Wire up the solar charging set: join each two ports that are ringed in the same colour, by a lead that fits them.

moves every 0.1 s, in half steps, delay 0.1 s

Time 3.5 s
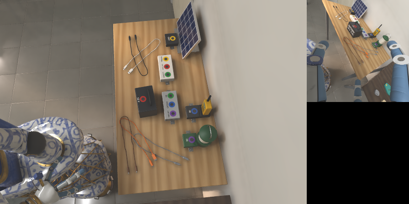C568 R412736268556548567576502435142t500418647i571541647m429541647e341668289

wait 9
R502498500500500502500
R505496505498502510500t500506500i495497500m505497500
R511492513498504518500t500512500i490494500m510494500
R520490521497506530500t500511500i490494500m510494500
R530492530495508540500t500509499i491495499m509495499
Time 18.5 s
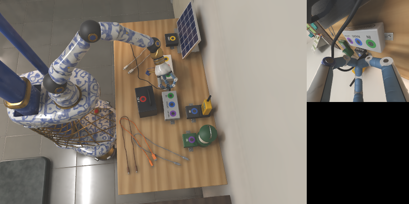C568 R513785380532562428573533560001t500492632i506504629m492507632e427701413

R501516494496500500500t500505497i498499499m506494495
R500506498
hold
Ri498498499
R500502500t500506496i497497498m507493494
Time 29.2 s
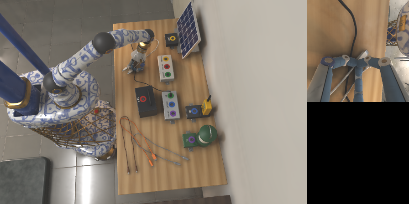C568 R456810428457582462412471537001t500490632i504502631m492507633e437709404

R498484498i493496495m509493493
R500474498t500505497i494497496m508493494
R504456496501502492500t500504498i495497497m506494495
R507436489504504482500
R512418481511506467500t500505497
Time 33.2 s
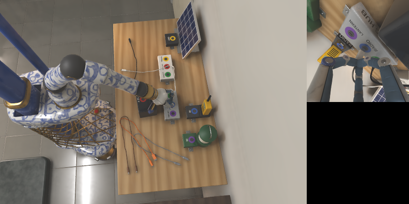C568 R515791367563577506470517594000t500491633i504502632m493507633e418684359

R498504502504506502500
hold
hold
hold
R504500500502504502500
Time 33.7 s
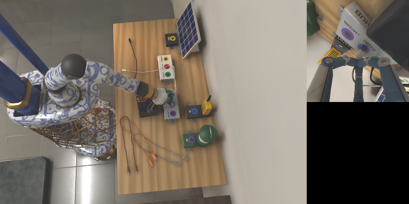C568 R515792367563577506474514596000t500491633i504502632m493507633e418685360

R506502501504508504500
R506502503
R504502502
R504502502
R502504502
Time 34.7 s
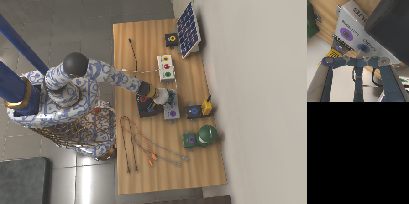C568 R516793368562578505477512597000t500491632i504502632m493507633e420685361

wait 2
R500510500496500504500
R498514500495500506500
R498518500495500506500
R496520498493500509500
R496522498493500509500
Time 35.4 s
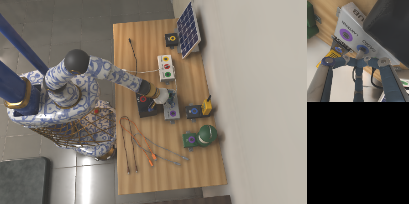C568 R516794368560580503477514596000t500491632i504502631m493508633e421685365

R498522498495500506500
R500512498t500512492i485492486m514488486
R500512498i484491486
hold
R502502500
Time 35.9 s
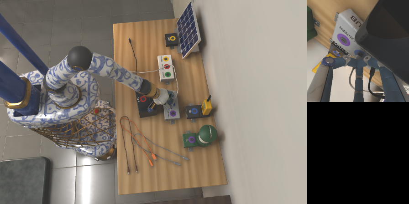C568 R515797367557582500476517596000t500492631i504502631m495507632e423686369

R502492500i484491485
R500482500t500512491
R498486500
Rt500508494i489493490m510490490
Rt500504497i494496495m504493495
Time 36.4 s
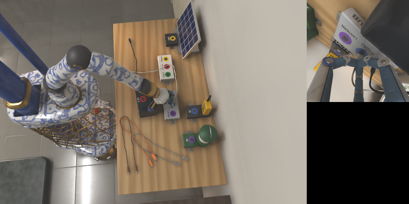C568 R515795367557582500476517596000t500492631i504502632m495507632e422685370

Rt500500499i500499499m499496499
Rm499497499
Rt500500499i499500499
Rt500501499
hold
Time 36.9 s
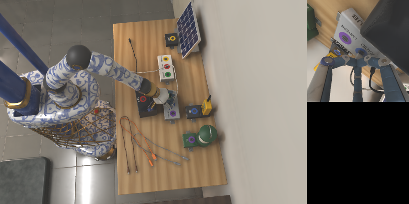C568 R515795367557582500476517596000t500490632i505502632m492504632e422685370

hold
Rt500501501i501501501m501499501
Rt500502501m502498501
Ri500500501m502498500
Rt500504499
Rt500501498i499499498m502499497
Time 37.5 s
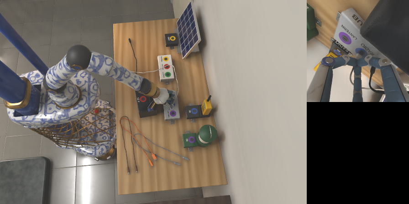C568 R515795367557582500476517596001t500491633i506503633m492503634e422685370

Rt500501498i497498497m503499497
Rt500501498
hold
Rt500502499
hold
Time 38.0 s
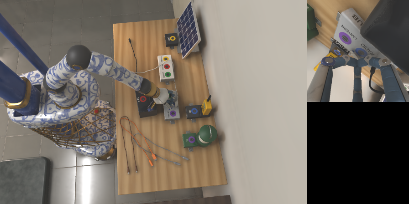C568 R515795367557582500476517596000t500491632i506503632m493503632e422685370

Rm503499498
hold
hold
hold
hold
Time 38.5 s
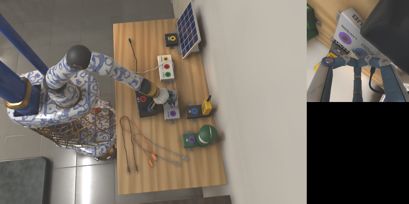C568 R515795367557582500476517596000t500491632i506503632m493503632e422685370

R498496500
R496492500t500498499i502501499m499501499
R492486501t500492500i509505500m493505500
R490480499t500489500i512507500m489507500
R486472499t500490501i511506501
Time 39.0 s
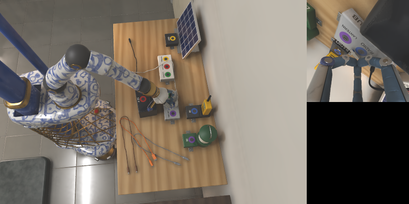C568 R514794367557582500476517596004t500488632i508504631m491504632e420684370

R482466500t500495500i506504501
R482466500
R480470500
R482476500
R490486501i503501501
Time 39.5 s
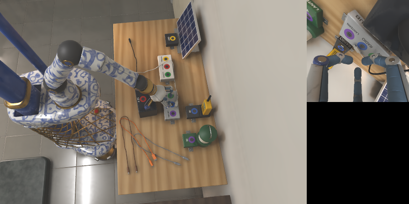C568 R510785367557582500476517596025t500479632i517510632m482510632e413679372

R500494500
hold
Ri499500500
hold
R500498500500502500500t500497500i502501500m498502500
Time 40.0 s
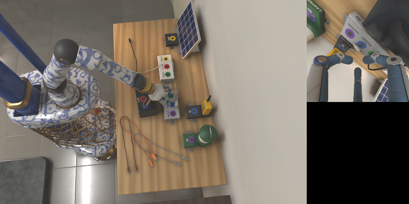C568 R509784367557582500476517596026t500479632i518511633m482510632e412678372

R498486500506508495500t500495500i505502500m496503500
R498472502513518491500m496502500
R500460500521530486500
R502454502527538484500i501501500
R502448502534548479500
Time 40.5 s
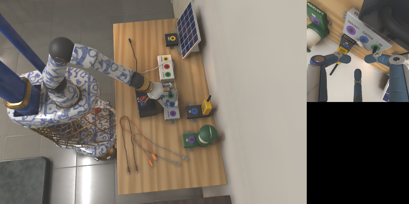C568 R509778367563578499493507599035t500474632i522512633m478513632e408676372

R502444502540554476500
R502444504544556474500
R504446504546556474500e468488503
R505448506546554474500e472490500
R506450503546554476500e476492504
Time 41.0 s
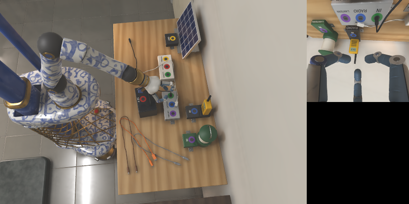C568 R511763368576564491538467586036t500474632i522513633m478513632e399672375

R508452505548552476500e483494508
R508456505548552476500e489496509
R509462507548552476500
R509470507550552478500
R511478507550554480500
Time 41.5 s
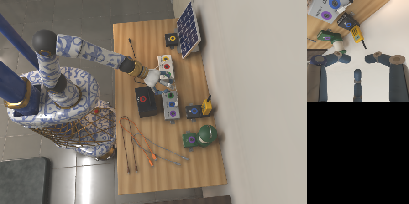C568 R513751369581553476558425532036t500474632i522513633m477513632e395671377

R513486507551552482500
R513496507551552482500
R512502505551554482500
R511512507549556486500
R511520507549556488500
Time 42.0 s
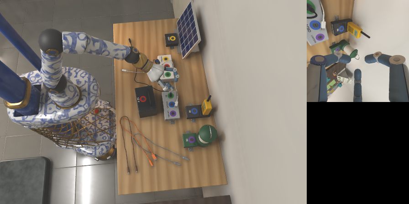C568 R516750370574555461545417467036t500474632i522513633m477513632e402673379

R512526505549556488500
R512532503547558488500
R512538503545558492500
R512544505546560494500
R510548503544560494500
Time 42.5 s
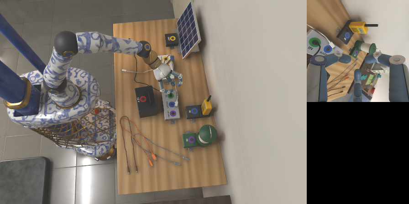C568 R518760371555568452506439421036t500474632i522513633m477513632e414680381

R510550503542560494500
R510554501542562496500
R510558499540564497500
R510562497536560499500
R508564497530554501500
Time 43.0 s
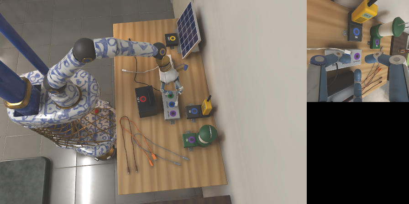C568 R520775371530584455455470416036t500474632i522513633m477513632e428691380

R508564495524544504500
R506558497516530505500
R504544498508516505500
R502530496504506504500
R502516498
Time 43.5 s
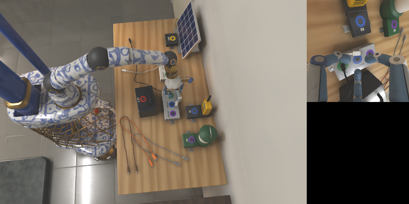C568 R521789371516590460436479426036t500474632i522513633m477513632e437701378

R500506498500500500500
hold
R500498500
R500500498
R501510494
R503522486
